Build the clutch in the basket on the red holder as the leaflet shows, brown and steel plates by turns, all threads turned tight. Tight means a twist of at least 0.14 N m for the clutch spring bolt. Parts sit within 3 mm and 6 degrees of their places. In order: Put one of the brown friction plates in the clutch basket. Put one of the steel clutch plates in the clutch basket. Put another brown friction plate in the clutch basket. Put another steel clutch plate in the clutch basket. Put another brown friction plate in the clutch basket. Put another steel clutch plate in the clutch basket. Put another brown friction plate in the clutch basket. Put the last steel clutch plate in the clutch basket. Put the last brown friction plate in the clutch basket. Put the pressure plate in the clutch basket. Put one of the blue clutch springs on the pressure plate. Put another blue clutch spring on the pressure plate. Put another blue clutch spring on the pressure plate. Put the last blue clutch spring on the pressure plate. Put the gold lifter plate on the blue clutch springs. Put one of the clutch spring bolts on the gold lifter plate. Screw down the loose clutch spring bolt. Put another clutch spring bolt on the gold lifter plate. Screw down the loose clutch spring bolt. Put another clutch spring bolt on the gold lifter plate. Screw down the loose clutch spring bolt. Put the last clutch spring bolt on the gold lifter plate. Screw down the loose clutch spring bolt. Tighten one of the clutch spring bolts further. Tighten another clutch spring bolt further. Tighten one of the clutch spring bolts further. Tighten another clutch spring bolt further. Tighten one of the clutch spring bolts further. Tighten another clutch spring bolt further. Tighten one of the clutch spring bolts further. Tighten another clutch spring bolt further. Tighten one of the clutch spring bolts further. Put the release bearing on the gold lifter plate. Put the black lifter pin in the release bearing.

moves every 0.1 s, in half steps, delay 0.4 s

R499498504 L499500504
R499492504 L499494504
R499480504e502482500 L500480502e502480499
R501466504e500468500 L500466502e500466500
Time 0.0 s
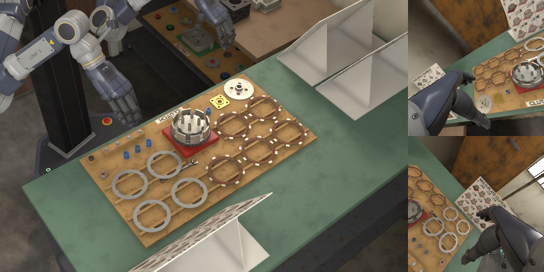C550 R452742478500600500579500439096t515488623i521606624m504606625r487607622l472604602e369736484 L512757567500600500421500561096t515512623i521394624m504394625r487393622l472396602e433749572

R499464504e500464502 L499466504e500464502
R499476504e500476500 L499476504e500476502
R500490502
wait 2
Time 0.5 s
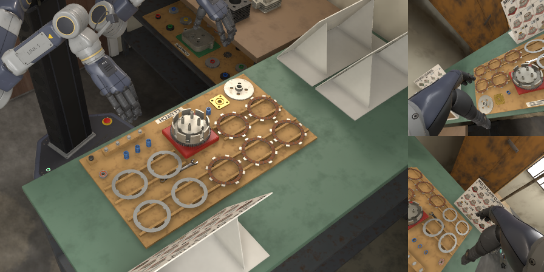C550 R452736478500600500579500439096t515488623i521606624m504606625r487607622l472604602e369732484 L512752567500600500421500561096t515512623i521394624m504394625r487393622l472396602e433745572

hold
hold
B501501499
B506508493
B515518483
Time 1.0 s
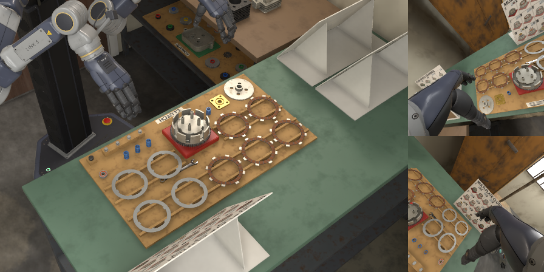C550 R452735477500600500579500439096t515488623i521606624m504606625r487607622l472604602e369729484 L512750567500600500421500561096t515512623i521394624m504394625r487393622l472396602e433742572

B524528472
B531536465
B536542460
R501498502 B538545457
B538544457
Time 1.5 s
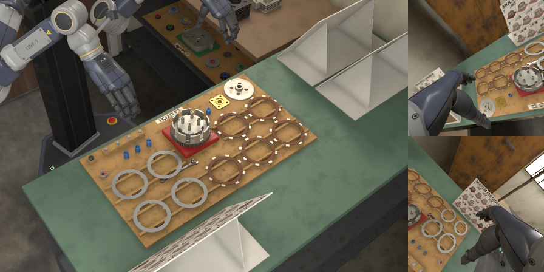C550 R452734477500600500577500436096t515488623i521606624m504606625r487607622l472604602e370729485 L516749564501600500423500564096t515512623i521394624m504394625r487393622l472396602e437742572

L493496502 B535540460
B529534466
B522526475
B513515485
hold
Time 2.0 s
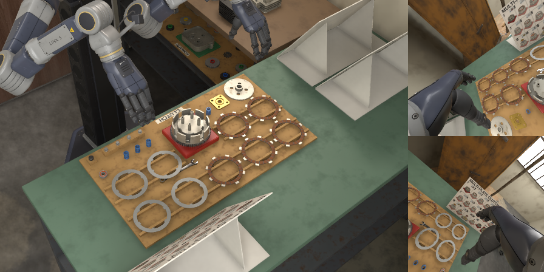C550 R463734473500600500566500425096t515488623i521606624m504606625r487607622l472604602e381729494 L539750549500600500434500575096t515512623i521394624m504394625r487393622l472396602e460742570

hold
hold
hold
hold
hold
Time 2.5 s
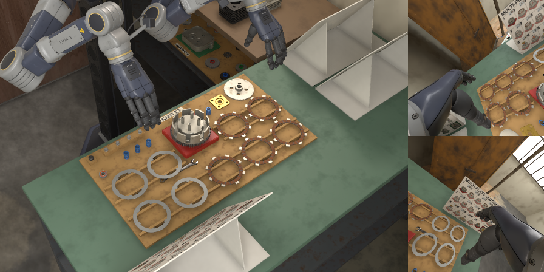C550 R467734471500600500561501420096t515488623i521606624m504606625r487607622l472604602e387729498 L548750542500600500439499580096t515512623i521394624m504394625r487393622l472396602e471742567

hold
hold
hold
hold
hold
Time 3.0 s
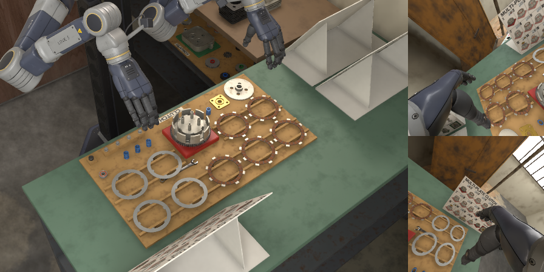C550 R466735471500600500561500421096t515488623i521606624m504606625r487607622l472604602e387729498 L547750542500600500439500579096t515512623i521394624m504394625r487393622l472396602e471742567

Li499500500m500510500r500504501
Li497500500m500534493r500524499l501512505
Li495500500m501554471r501557481l504543504
Li495500500m502547457r502558455l507562480
Lm502525463r503536451l505548456
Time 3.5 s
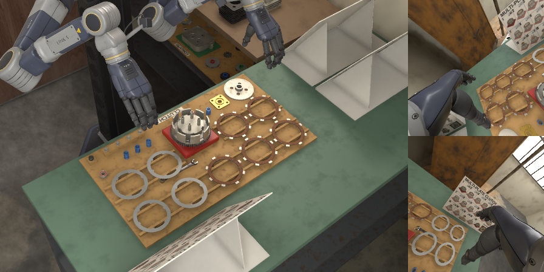C550 R466734471500600500561500420096t515488623i521606624m504606625r487607622l472604602e387729498 L546749542500600500439500580096t515512623i521394624m504394625r487393622l472396602e471742567

Lr501510469l502520458
Lm500502493l500501479
Lm500500495r500500495l501500494
Lr501500498l501500498
L503496497r500500498l501500498
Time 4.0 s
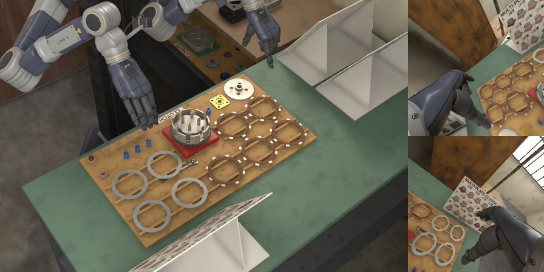C550 R466734471500600500561500420096t515488623i521606624m504606625r487607622l472604602e387729498 L546749542500600500439500579072t515512623i515395624m506456581r490460575l478462574e471742567

L505490481497500497500e508504500
L509482461494500492500r500499499e514510501
L510476441494502490500r500499499l500499499e520510501
L509472420492502490500e529510499
L503472402488502489500e533516502
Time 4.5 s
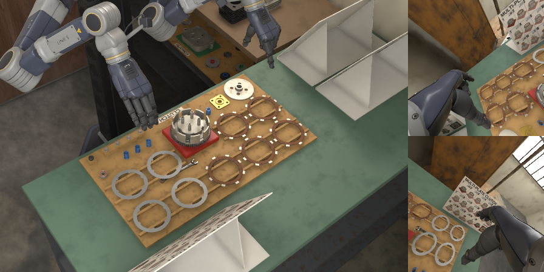C550 R466734471500600500561500420096t515488623i521606624m504606625r487607622l472604602e387729498 L547749540500600500439500579072t515512623i515395624m506456575r490461567l479462561e471741567

L493478391488504489500e536520503
L482490385490504491500e542520506
L472506384491504496500e544520506
L463528388492506498500e543520508
L458550399496504501500e544522513
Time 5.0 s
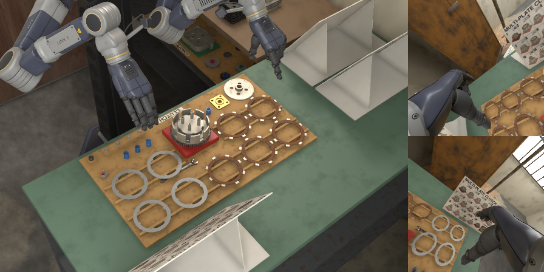C550 R466734471500600500561500420096t515488623i521606624m504606625r487607622l472604602e387729498 L549742518510599493441512580072t515512623i515395624m506456575r490460566l479461560e477744567

L459570414499502504500e544520513
L464586434501500506500e540520514
L470592452502496507500e536518515
L477592468504496507500e532514514
L484584482504496507500e526510510
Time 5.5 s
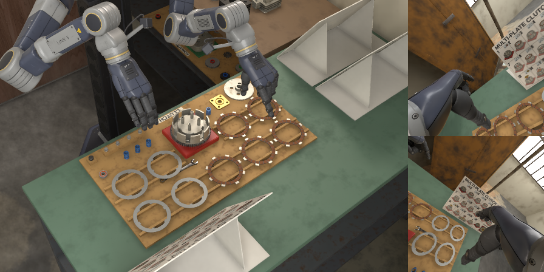C550 R466734471500600500561500420096t515488623i521606624m504606625r487607622l472604602e387729498 L542747489512599488445516582072t515512623i515395624m506456575r490460566l479461560e489749569

L491566494502494507500e520508509
L496546499501496504500e513504505
L498522501501498502500e508502502
Le504498499
L501498504
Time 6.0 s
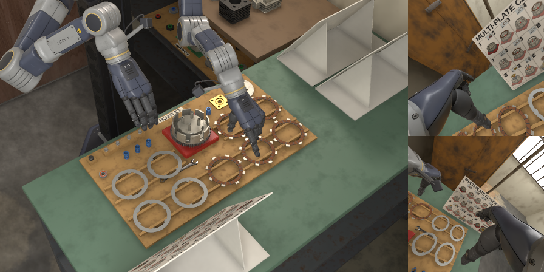C550 R466734471500600500561500420096t515488623i521606624m504606625r487607622l472604602e387729498 L534774476506600494441508580072t515512623i515395624m506456575r490460566l479461560e498753572

hold
hold
hold
hold
L501496504
hold
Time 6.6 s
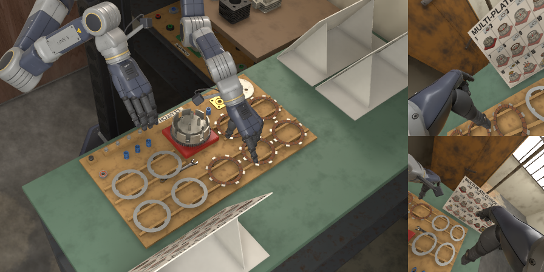C550 R466734471500600500561500420096t515488623i521606624m504606625r487607622l472604602e387729498 L533779476504600495440507579072t515512623i515395624m506456575r490460566l479461560e500754573

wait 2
Rm500498500
Ri498500500m500481499r500489501l500498501
Ri496500500m500456485r500458494l502476507
Ri495500500m502446462r502437467l506446496
Rm502461457r503451448l507440468
Ri498500500m502484470l505463455
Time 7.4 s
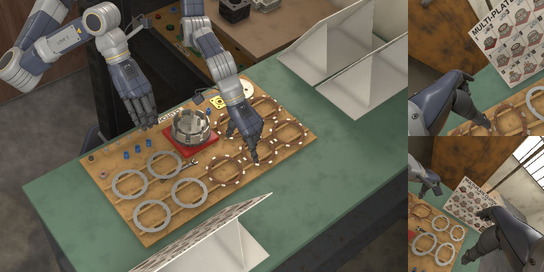C550 R466734471500600500561500420096t515488623i521606624m504604625r487606622l472604602e387729498 L534778476504600495440507579072t515512623i515395624m506456575r490460566l479461560e500754573

Rl501490466
Rm500499494
Rm500500496r500500498l500502495
R500506500500502500500t500505501i500495501r500501496l501501497 L501504504t500495502i500511502
R495538486500508500500t500512501i500489501r500501496 L501528504t500488501i500518498
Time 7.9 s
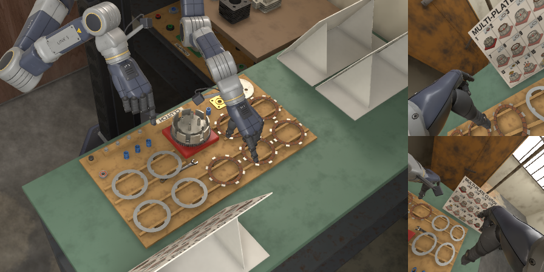C550 R466734471500600500561500420072t515488623i516605624m506544579r490539572l479537569e387729498 L534778476505600495440507579072t515512623i515395624m506456575r490460566l479461560e500754573

R491574471500514500500t500513501i500488501l500500499 L499554504t500489501i500515496
R488596462500518500500t500511498i500487493 L499578504t500489499i500512487
R487604458498520500500t500510492i500487486e486556532 L500590502t500490493i501511485
R487604458498520500500t500513484i500488484e489548530 L501594504498500501500t500488487i502511489
R485604459498520500500t500510485i501489490e495546530 L501590504t500489484i501510495
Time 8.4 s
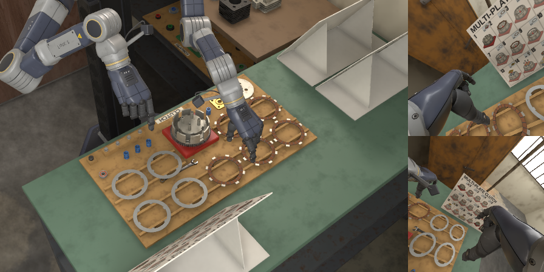C550 R465740468500600501557501418059t515497624i515596625m506544575r490540567l479539560e386731499 L534783476504600495440507579055t515503625i515410624m506456575r490460566l479461560e500755574

R487606460498520501500t501511490i502489496e501546529 L501578504t501489488
R486606457500520500500t501511496i501490499e508542527 L499558504t501489494i500505500
R486604457500520500500t501508499i501495500e513536524 L499530504t501490498i500504500
R487604460498520500500t500502500i500497500e516530520 Lt500497500
R488596462498518500500e519526515 Li500502500
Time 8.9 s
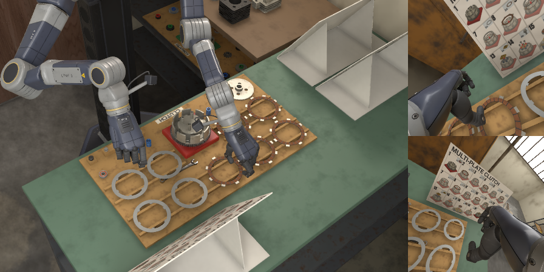C550 R462770456500600501541500409029t516515609i516575608m506544575r490540566l479539560e383746507 L534808477504600495439507579028t516485610i517428608m506456575r490460566l479461560e500760578

R489578469498516500500t501500500e520520509 Lt500499500
R496542483498510500500t501503500e514510503
Rt500501499i500498499e506502499 L500498502t501498499i501504499m500500499r500500499l500500499
R500496502t500505498i501494498m500500498r500500498l500500498 Li500501500m500500499l501500500
Rt500501499i500498499m500500499r500500499l501500500 Lt500499500i500499500m500500501r500499500l501500500
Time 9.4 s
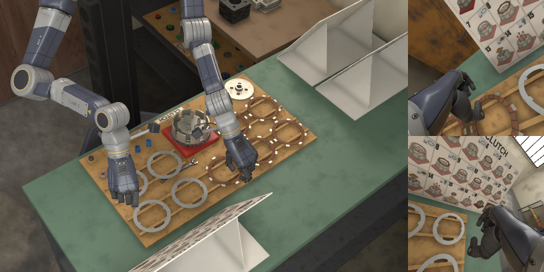C550 R458798444500600501524501403017t517523607i517567608m506544574r490540566l479539560e386756514 L534813477504600494440507579017t517476607i517433608m506456574r490460566l479461560e500760578

Rt500505499i500496499m500500498r500500498l500500499 Lm500500501r500500501l500500501
Rt500500501i499503501m500500501r500500501l500500501
R501496502
R501494504
Ri500501500
hold
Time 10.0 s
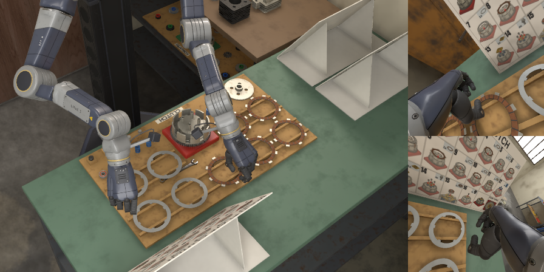C550 R458802443500600500521500402011t517528605i518564607m506544573r490540565l479539559e387757514 L533813477504600494440507579014t517473606i517433608m506457575r490460566l479461560e500760578

hold
L500518502
L500536500
L500536502
L500526502500500500500
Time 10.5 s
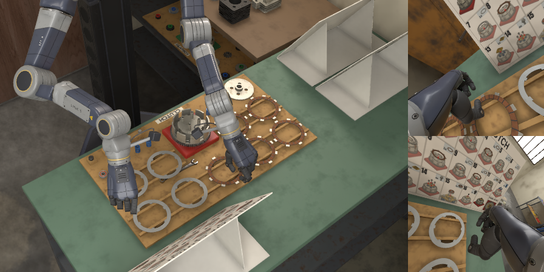C550 R458801443500600500521500402013t517528606i517567608m506544574r490540566l479539560e387757514 L534813476504600494440507579014t517473606i517433608m506456575r490460567l479461560e500760578

L501514504
hold
L501500504
hold
hold
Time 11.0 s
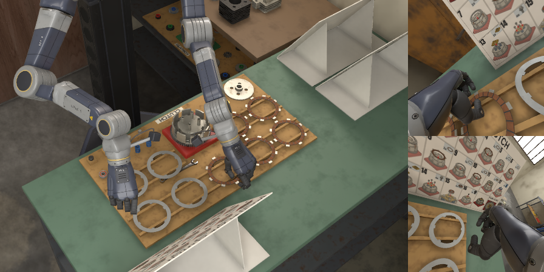C550 R458801443500600500521500402013t517528606i517567608m506544574r490540566l479539560e387757514 L533821476504600495440507579014t517473606i517433608m506456575r490460567l479461560e501758577

L501502504t500500501
L501506504
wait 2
Lt501501501
hold
Lt501497501i501504500
Lt500496501i500505500
Li500505500
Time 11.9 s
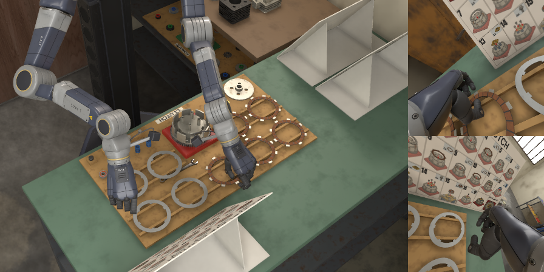C550 R458801443500600500521500402013t517528606i517567608m506544574r490540566l479539560e387757514 L533821476504600494440507579014t517473606i517433608m506456575r490460567l479461560e501758576

Lt500497500i500505500
Li501505500
Lt501498501i501505500
R501498502 Lt500501501i500501499r500500499l500500499
L499504504t500499500i500503498m500500498r500500498l500500498
Lt501496498i501505496m500500497r500500497l501500497
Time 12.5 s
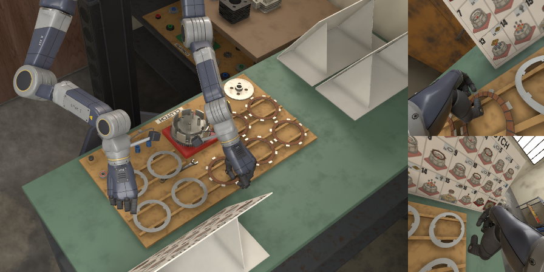C550 R458801443500600500521500402013t517528606i517567608m506544574r490540566l479539560e387757514 L533821476504600494440507579008t517470606i518438608m506457575r490460567l479461560e501758576

Lm500500497r500500497
Li501506497m500500497r500500497l501499497
Lm500500497r500500497
Lm500500497r500500497l500500498
Lm500500497r500500497l500500498
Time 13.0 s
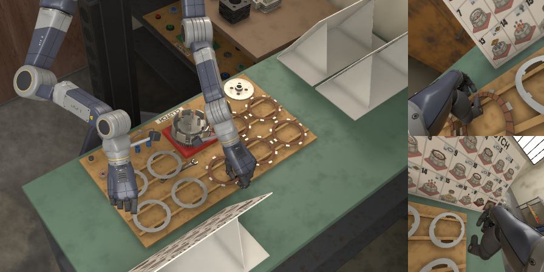C550 R458801443500600500521500402013t517528606i517567608m506544574r490540566l479539560e387757514 L534822476504600494440507579006t517469606i518440608m506456573r490460565l479461558e501758576

hold
L499502504m500500497r500499497l500499498
L499496504
L499486504m500500497l500499498
L498468508t500497498m500499498r500499499
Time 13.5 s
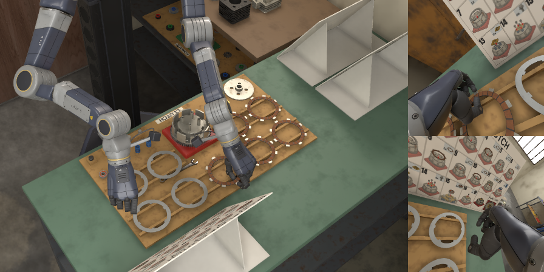C550 R458801443500600500521500402013t517528606i517567608m506544574r490540566l479539560e387757514 L534822476504600494440507579005t518467605i518439608m506456567r490460560l479460554e501758576

L493448511
L487430520
L481416528m500499499r499499499
L478412532
L478416534
